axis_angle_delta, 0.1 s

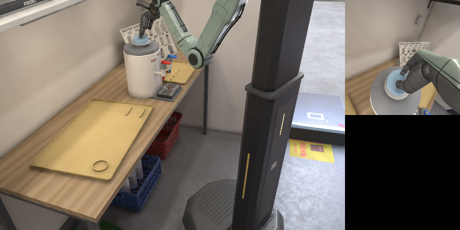R 688 15 1153, 23 31 -92, 81 -59 1, 8, tips 21 37 148, 21 74 150, 9 54 76, -14 52 67. Base. Camera -609 1018 1683, 61 -57 -55, -70 -71 -4

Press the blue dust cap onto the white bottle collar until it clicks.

position: 0.1 0.0 -1.2; rotation: -0.24 0.97 -0.07 0.6; gripper: 0.0; thumb: 0.0 1.4 -0.4; index: 0.2 -1.4 -0.4; middle: 0.0 0.0 0.0; ring: 0.0 0.0 0.0
